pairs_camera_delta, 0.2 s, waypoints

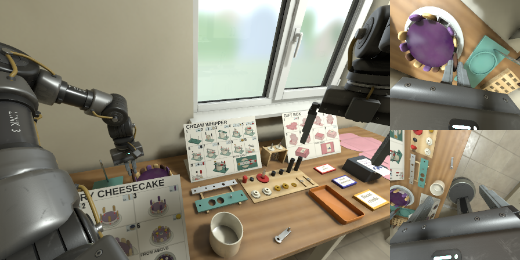R 306 37 332, 0 88 47, 77 30 -57, 110. L -264 173 650, 0 88 47, -83 27 -50, 11. Base. Camera 1357, 0 -88 -47

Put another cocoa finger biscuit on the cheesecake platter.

R: position x=+0 y=+0 z=-1 | L: position x=+0 y=+0 z=-1 rotation rx=+0.1 ry=+0.1 rz=-0.2 grip=-1 | base forward=+0 left=+0 turn_left=+0.0
